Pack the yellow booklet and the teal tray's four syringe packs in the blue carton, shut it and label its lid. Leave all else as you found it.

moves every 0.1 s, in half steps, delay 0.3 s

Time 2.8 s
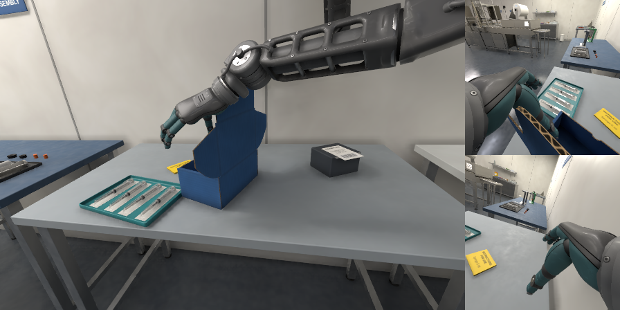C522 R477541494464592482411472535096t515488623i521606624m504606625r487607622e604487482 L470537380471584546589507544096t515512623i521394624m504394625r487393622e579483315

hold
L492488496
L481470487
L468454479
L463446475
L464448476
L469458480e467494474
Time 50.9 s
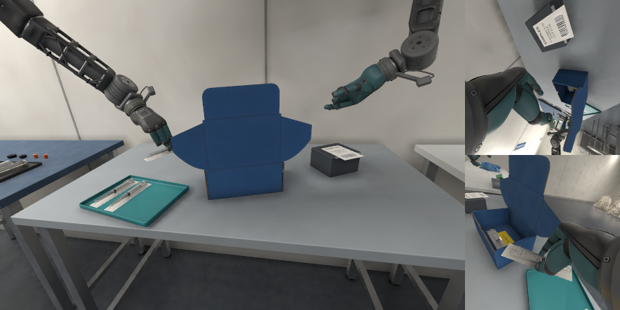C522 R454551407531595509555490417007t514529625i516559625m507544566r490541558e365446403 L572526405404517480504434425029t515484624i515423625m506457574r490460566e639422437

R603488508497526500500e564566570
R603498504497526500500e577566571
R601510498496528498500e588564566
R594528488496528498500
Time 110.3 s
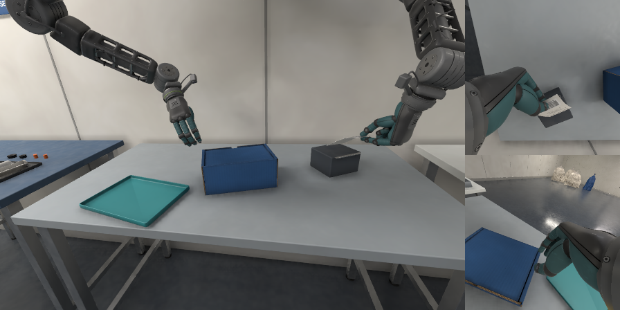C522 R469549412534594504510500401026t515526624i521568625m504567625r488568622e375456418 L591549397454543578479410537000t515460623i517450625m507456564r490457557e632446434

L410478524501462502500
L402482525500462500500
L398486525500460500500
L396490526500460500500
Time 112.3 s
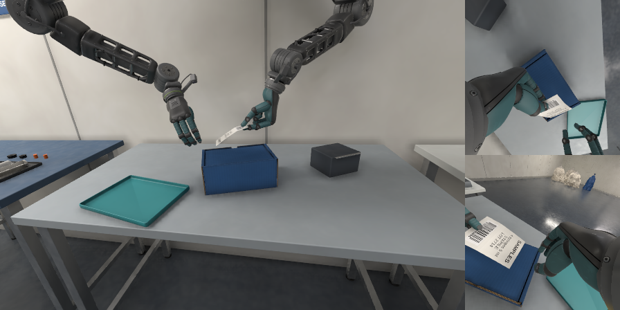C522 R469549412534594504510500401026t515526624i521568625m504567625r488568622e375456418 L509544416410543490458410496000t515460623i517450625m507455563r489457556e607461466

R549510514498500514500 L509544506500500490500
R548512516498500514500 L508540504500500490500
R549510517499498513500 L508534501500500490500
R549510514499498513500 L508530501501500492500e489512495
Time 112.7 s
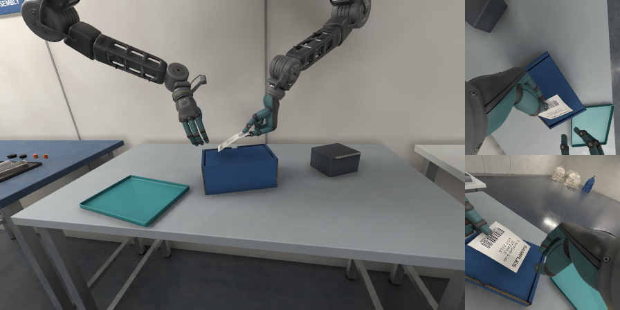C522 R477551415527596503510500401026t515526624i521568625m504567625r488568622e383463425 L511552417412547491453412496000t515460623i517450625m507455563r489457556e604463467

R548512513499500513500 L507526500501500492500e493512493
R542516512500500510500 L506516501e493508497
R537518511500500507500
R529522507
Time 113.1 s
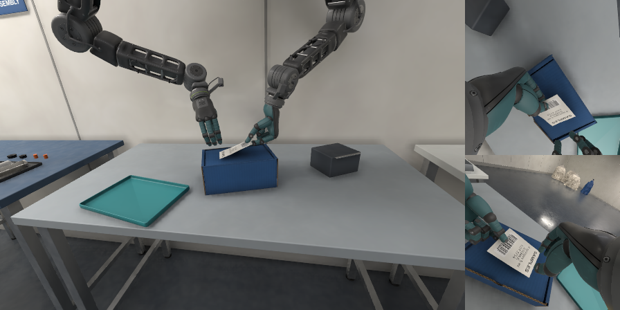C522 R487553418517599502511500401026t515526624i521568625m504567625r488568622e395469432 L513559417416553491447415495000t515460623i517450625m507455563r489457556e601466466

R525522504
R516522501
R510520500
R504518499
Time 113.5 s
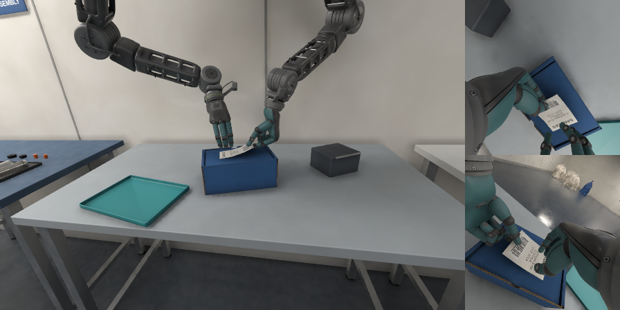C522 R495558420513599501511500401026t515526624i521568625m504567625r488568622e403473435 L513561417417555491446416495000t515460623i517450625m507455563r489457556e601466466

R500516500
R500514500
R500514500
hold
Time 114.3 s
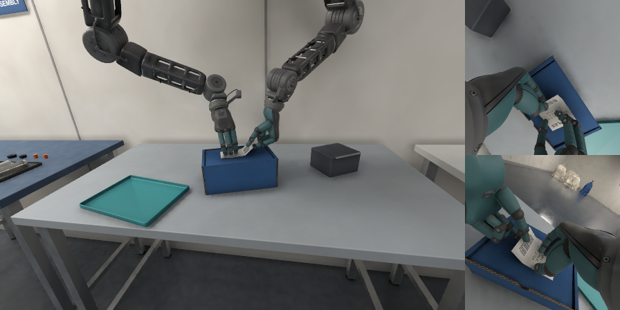C522 R497563420513599501511499401025t515526624i521566625m504566624r488568622e406475434 L513561417417555491446416495000t515460623i517450625m507455563r489457556e600466466

Rm500502502 L502496499t501497499i501503499
R498510501 L503492500t500501500i500499500
R498512501501500502500i500502501m500503502 L504492502t500503500i499497500
Ri500503501 L506492501t500506500i499496499
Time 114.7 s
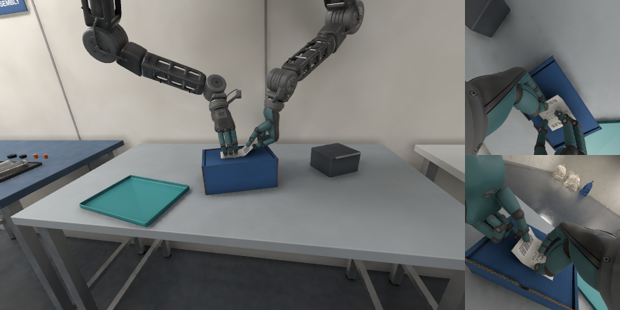C522 R497563420513599501511499401025t515526624i521566625m504566624r488568622e406475434 L513561417417555491446416495000t515460624i517449625m507455563r489457556e600466466

L508492501t500507501i499491499m500502503r500502504
Rm500504503 L514492502i499493498m500501504r501503506
L522492504m500501508r500502507
Ri500502500m499505503 L528494505r500501506
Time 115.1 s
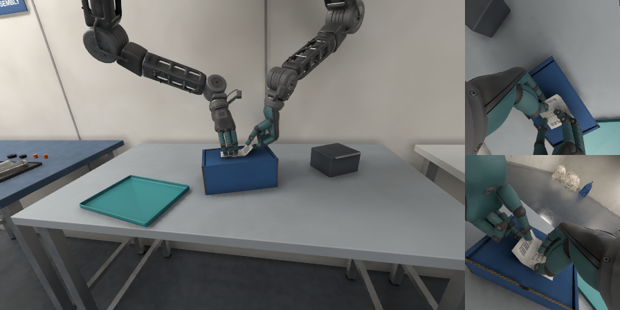C522 R497563420513599500511499401025t515526624i521567626m504566624r488568622e407475434 L513559417416554491446416495001t515464624i516440626m507455563r490457556e601466467

Rm499506503 L532494504t500501500i500504498m500500503r500500504
Rm499507503 L537492504i501506498m499500502r500500503
Rm499508504 L539490504i501507499m499500502
Ri500499500 L535490505i501508499
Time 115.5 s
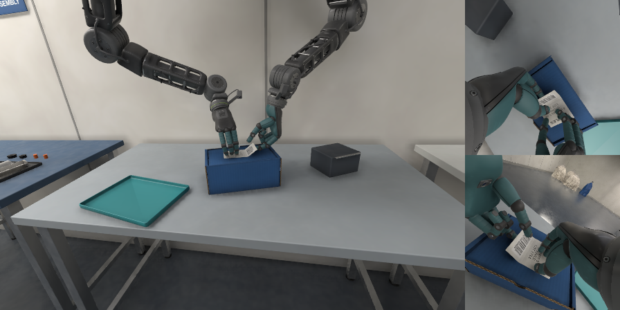C522 R497563420513599501511499401025t515526624i521569626m505564624r488568621e407475434 L516558417416554491446416495009t515468624i515431625m507457571r490460564e604463466

Rm498509504 L524494503i501509498m500500502
Ri500498500 L513496501i501510498m500500502
Rm498509504
Rm499510504 Li500504500
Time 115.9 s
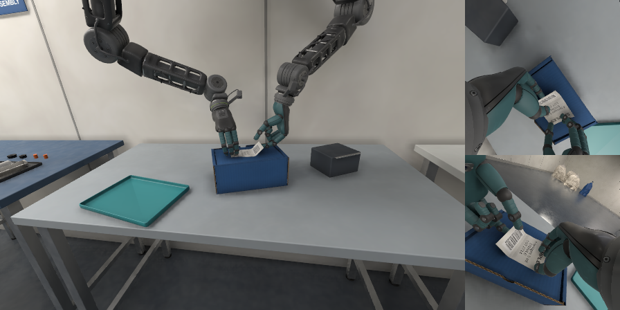C522 R497563420513599501511499401026t515526624i521569626m504565624r488568622e407475434 L522557418416554491446416495008t515468624i515433626m506457572r490459566e609459466

L500500497500500497500i500502500
R493512500 L502502499501500492500i500501500
Rm499510504 L503506500501500487500i499500500
Rm499511504 L506508501501500484500i500499500
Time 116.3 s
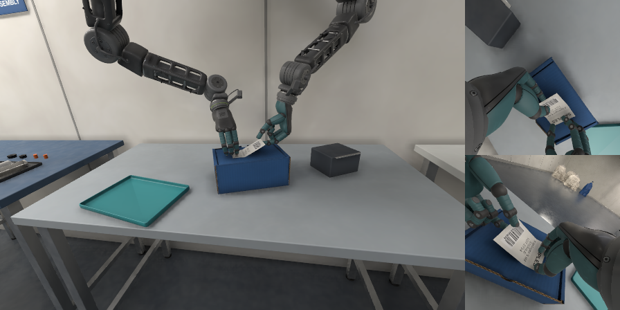C522 R498563420513599501511499401025t515526624i521567626m504566625r488568622e407475434 L523556418417555491446416495004t515468624i516441624m506457574r490459566e609459466

R493514497 L507506500503500483500i499498501
L513504501503500483500
Rm499511505 L516502501503500483500i500498501e494504502
Rm499512505 L516502501501500484500i500498500e496504501
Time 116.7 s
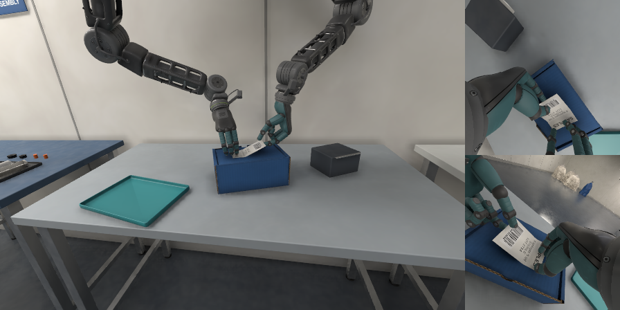C522 R498563420513599501511499401025t515526624i521567626m504566625r488568622e407475434 L524558418422563492438422494005t515468624i516441625m506457574r490459566e606461468

L514500500501500487500e495502503
Rm499513505 L508500501501500492500e497500502
Ri500500499
Rm499513505
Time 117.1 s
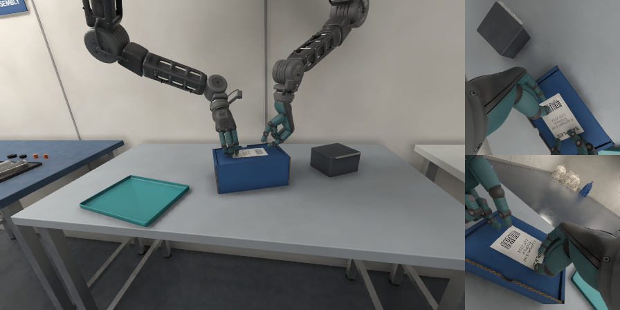C522 R498563420513599500511499401025t515526624i521567626m504566624r488568622e407475434 L528559419430571493429430493006t515468624i516438625m506457574r490459566e604462468

Rm499514505
Ri500501500
hold
hold
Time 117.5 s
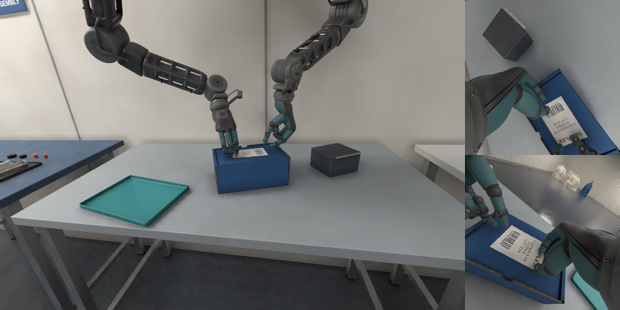C522 R498563420513599501511499401025t515526624i521568625m504566624r488568622e407475434 L529559419432573494427432492006t515468624i516438625m506457574r490459566e604462468

Rm499515505 L498500497
Rm499515506
hold
R493514497 L500500500
Rm499516505
R496512498m499516505 L507492500
R498506497 L520478501
R503506498 L536468499
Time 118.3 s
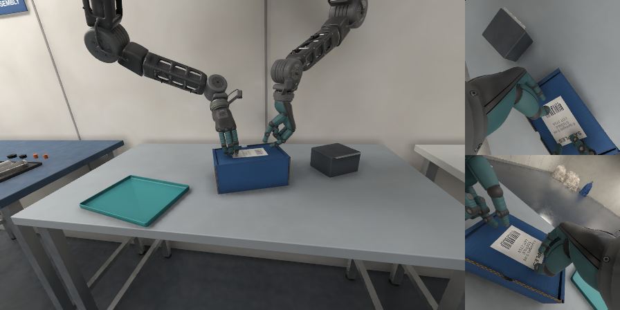C522 R498563420513599500511499401026t515526624i521568625m504567625r488568622e407475434 L529559419432573494427432492006t515468624i516438625m506457574r490459566e604462468

R512508496 L550462494
R523510501 L560462485
R535512505m499505503 L566464478
R542512505m500503502 L569466473e561448462
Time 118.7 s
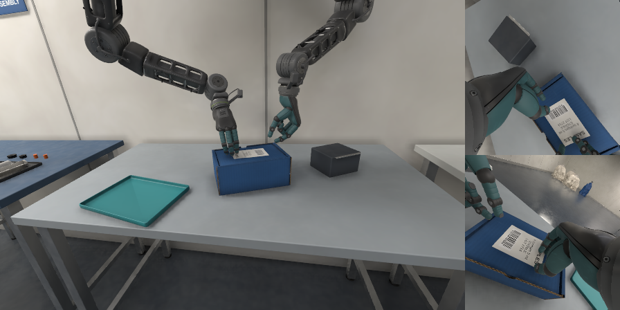C522 R499562420512599500511499401030t515526624i521568625m503575627r488568622e408475435 L535553418432573494427432492006t515468624i516438625m506457574r490459566e611455467

R548512506m501501502 L571466472e562442456
R549514507m501500502 L565470474
R551512506m502498501 L549476480
R549512507m502498501e541514496 L531484488
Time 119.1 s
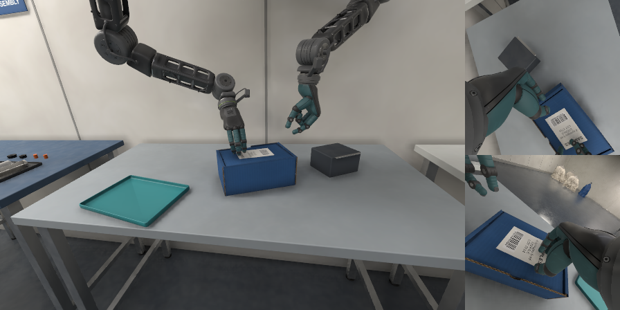C522 R506562420512599499510498401030t515526624i521568625m502575627r488568622e415477437 L550545413432573493427432492006t515468624i516438625m506457574r490459566e624444460

R549512507m502498501e541512493 L514494495
R546510507m502499501
R543510509
R521508505m501502502
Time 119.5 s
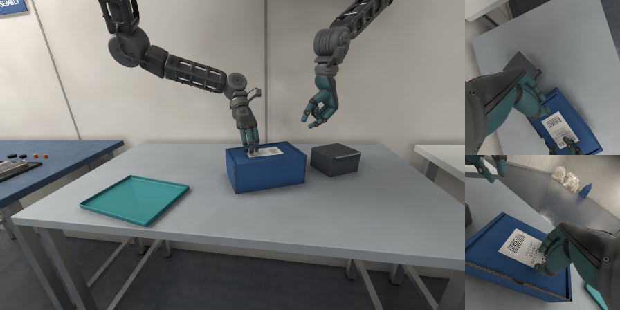C522 R517563421512599500511498401027t515526624i521568625m503569626r488568622e424480437 L557541410432573494427432492006t515468624i516438625m506457574r490459566e630437455

R483508500
R452508497
R436508496
R435508494m499505502
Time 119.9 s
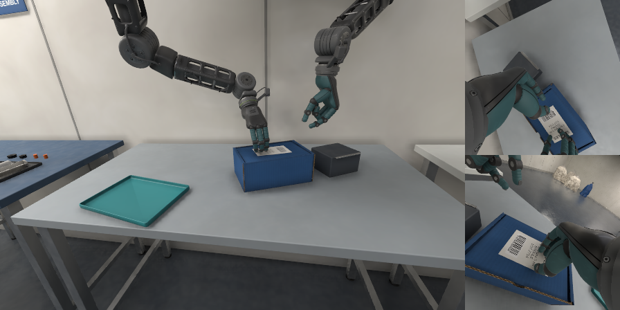C522 R521563422513599500511499401025t515526624i521568625m505566626r488568622e428480437 L557541410432573494427432492006t515468624i516438625m506457574r490459566e630437455

R437508493 L500500500
R438508495
R441508495e452492484
R454508498m499505501
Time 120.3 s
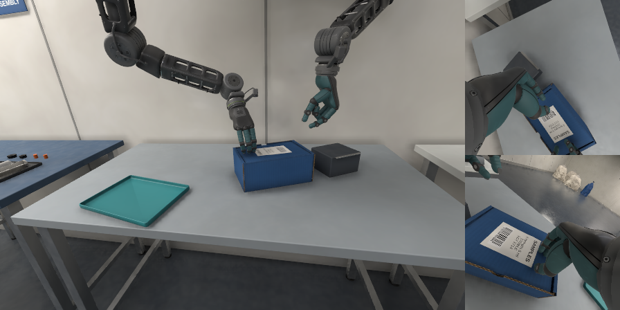C522 R509563421513599501511499401025t515526624i521568625m505566626r488568622e416478436 L557541410432573494427432492006t515468624i516438625m506457574r490459566e630437455

R476508497
Rm499505502
hold
hold
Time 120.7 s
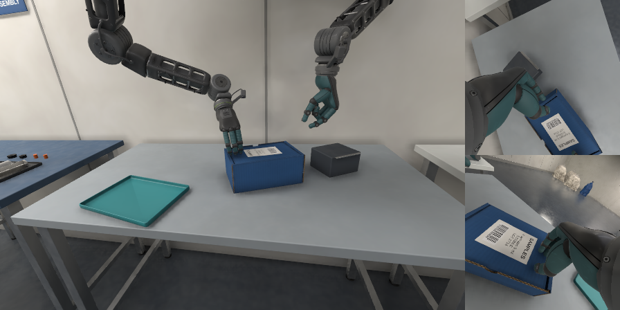C522 R500563420513599501511499401026t515526624i521568625m504567625r488568621e409476434 L557541410432573494427432492006t515468624i516438625m506457574r490459566e630437455

R486484498t500487500i500512500m499519501r500513500
R474458498t500483500i500517501m499523501r500516500
R460440502m500517499r500516500
R447436508i500507500m501503499r500508500
R435438512m501497499r500502500
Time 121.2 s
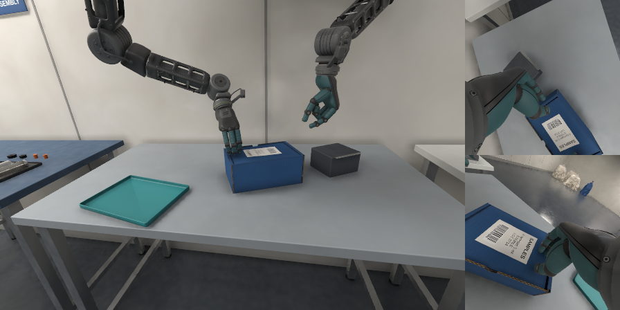C522 R499560420512599501511500401039t515521624i521573625m503578627r488574622e406474435 L557541410432573494427432492006t515468624i516438625m506457574r490459566e630437455

R430442512
R439450511
R452462509m500499500
R475480506
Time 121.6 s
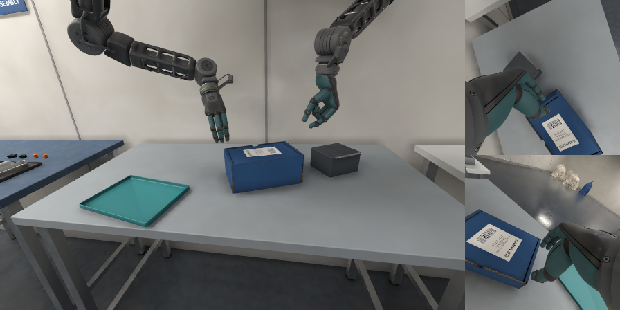C522 R486547422513599502511500401060t515509624i521584625m504586625r488585622e391465434 L557541410432573494427432492006t515468624i516438625m506457574r490459566e630437455

hold
hold
hold
R527508500t500506500i500494500m500494500r500494500
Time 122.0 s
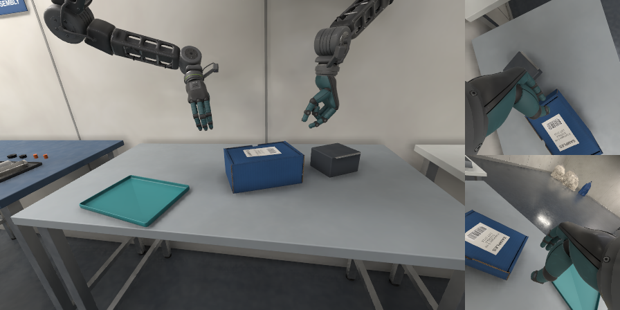C522 R478540423513599501511500401060t515509624i521584625m504585625r488585622e385460433 L557541410432573494427432492006t515468624i516438625m506457574r490459566e630437455

R557516501t500512500i500488500m500488500r500488500e548534516
R583522503t500512500i500488500m500488500r500488500
R593526501t500511500i500489500m500488500r500488500
R599526502t500508500i500495500m500495500r500495500
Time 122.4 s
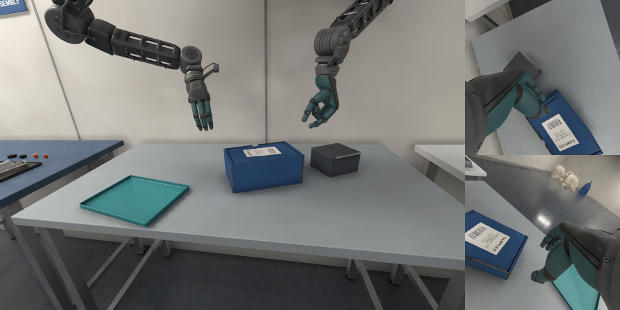C522 R482541423512599501511500401055t515512624i521581625m504582625r488582622e390463435 L557541410432573493427432492006t515468624i516438625m506457574r490459566e630437455

R600526503t500502500i500496500m500496500r500496500
R599526502t500503500
R599526502t500502499i500497499m500498499
R596528501t500502500i500499500m500499500e595528499
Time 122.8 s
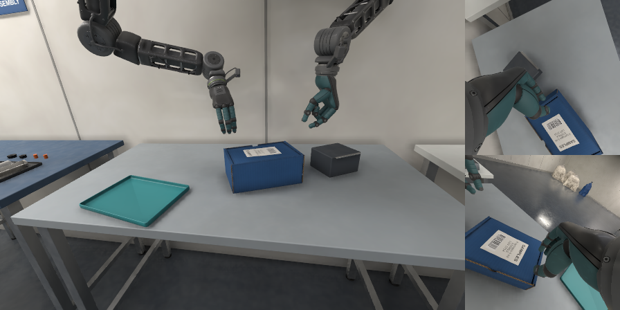C522 R502547424512599501511500401029t515524624i521569625m504569625r488569622e409472440 L557541410432573494427432492006t515468624i516438625m506457574r490459566e630437455

R590530503t500504499i500497499m500498499e590524493
R571534504t501509498i500495499m500497499
R551536506t500499500i500501500m500501500
R531536505m500501501e541512478
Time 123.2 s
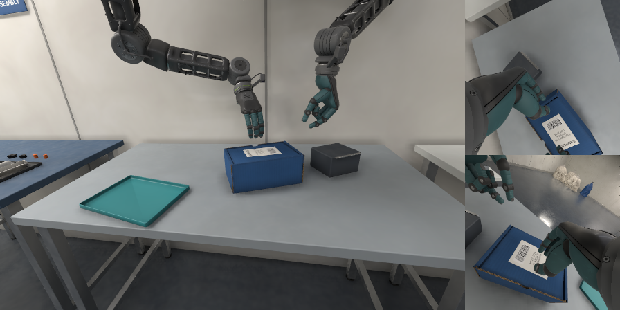C522 R523553424512599501511499401025t515526624i521567625m504567625r488568622e430478441 L557541410432573494427432492006t515468624i516438625m506457574r490459566e630437455

R520532501i500504501e529518468
R510524500e517516471
R503518500e508510480
Re502504489
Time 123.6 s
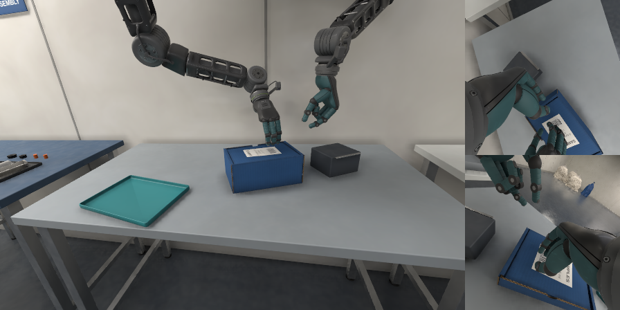C522 R534560425512599501511499401024t515527624i521566625m504567625r488568622e441481436 L557541410432573494427432492006t515468624i516438625m506457574r490459566e630437455

R498506501
Rm500502501
hold
R494506502m500503501
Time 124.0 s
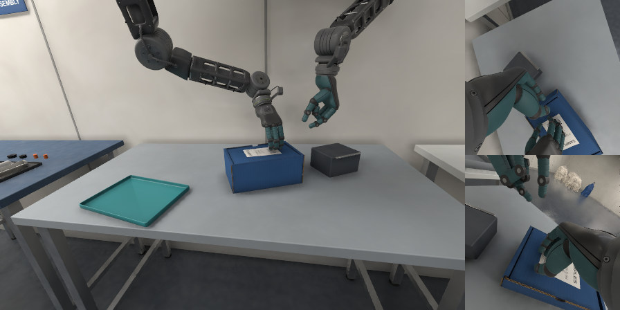C522 R535563425513599501511499401025t515526624i521567625m504566624r488568622e442482434 L557541410432573494427432492006t515468624i516438625m506457574r490459566e630437455

R486504500m500503502
R472504498
R458504495m499503502
R449506494
R447506494m499504502
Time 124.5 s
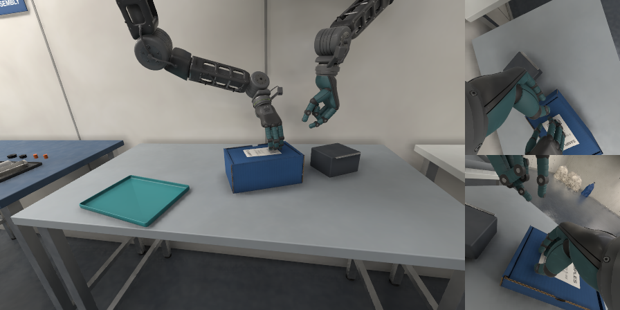C522 R533563425513599501511499401026t515526624i521567625m504566624r488568622e439483434 L557541410432573494427432492006t515468624i516438625m506457574r490459566e630437455

R447506494
R449506494
R449506494
R447504494m499505502e452496487
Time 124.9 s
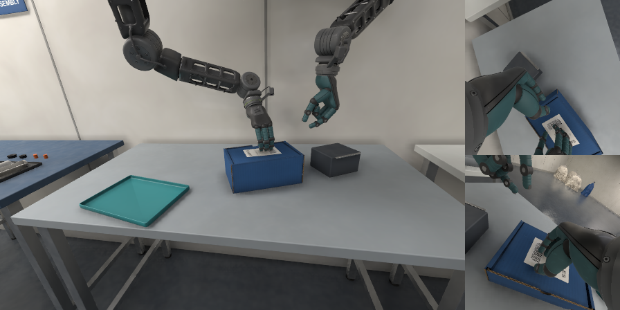C522 R524563424513599501511499401026t515526624i521567625m504566625r488568622e429482434 L557541410432573494427432492006t515468624i516438625m506457574r490459566e630437455

R447500494
R454478493m499505502
R462454498
R454442501m501499500
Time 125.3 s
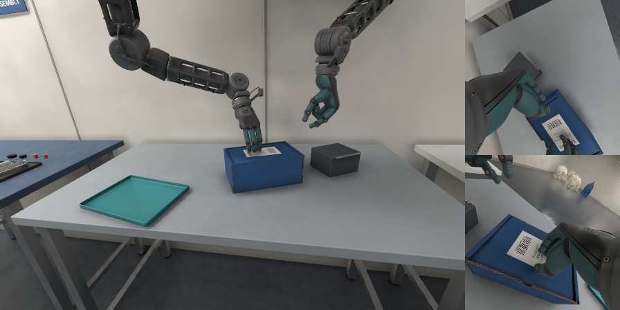C522 R514563423513599501511500401026t515526624i521567625m504567625r488568622e420481432 L557541410432573494427432492006t515468624i516438625m506457574r490459566e630437455

R441440503m501497499
R433440505m501496498
R433442505
R443452506e440470488
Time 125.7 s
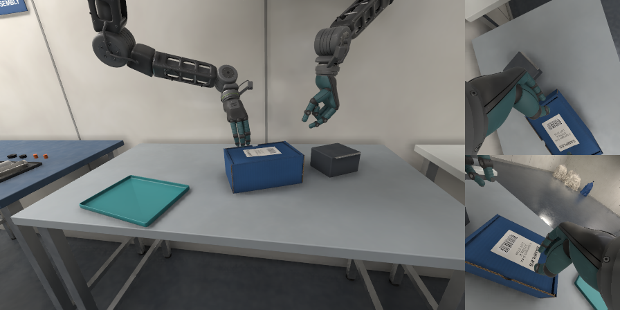C522 R504553422513599501511500401028t515526624i521567625m504571627r488568622e407476432 L557541410432573494427432492006t515468624i516438625m506457574r490459566e630437455

R456464504
R477482502
R493494500
hold
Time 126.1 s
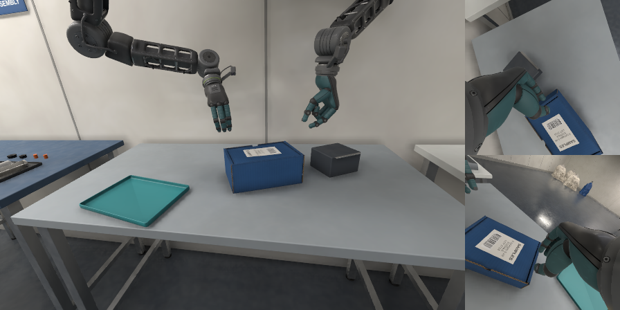C522 R490542423513599502511500401026t515526624i521567625m504567625r488568622e394469431 L557541410432573494427432492006t515468624i516438625m506457574r490459566e630437455

hold
hold
hold
hold
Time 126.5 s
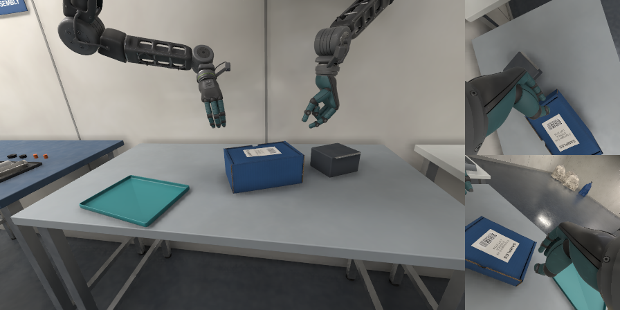C522 R489540423513599501511500401026t515526624i521567625m504567625r488568622e393469430 L557541410432573494427432492006t515468624i516438625m506457574r490459566e630437455

hold
hold
hold
hold
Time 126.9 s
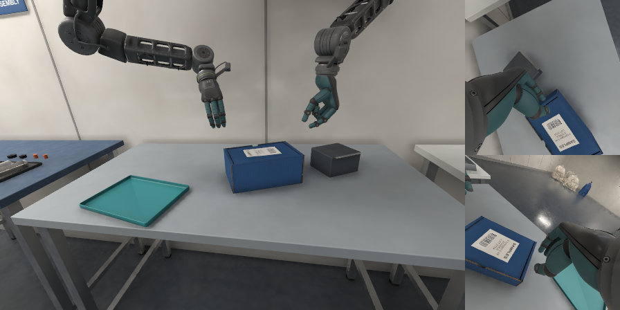C522 R489540423513599501511500401026t515526624i521567625m504567625r488568622e393469430 L557541410432573494427432492006t515468624i516438625m506457574r490459566e630437455

hold
hold
hold
hold
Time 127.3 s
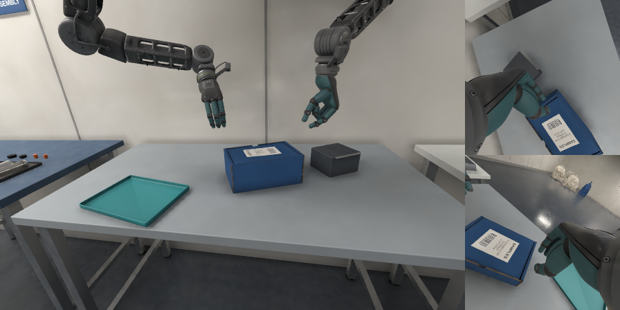C522 R489540423513599501511500401026t515526624i521567625m504567625r488568622e393469430 L557541410432573494427432492006t515468624i516438625m506457574r490459566e630437455

done
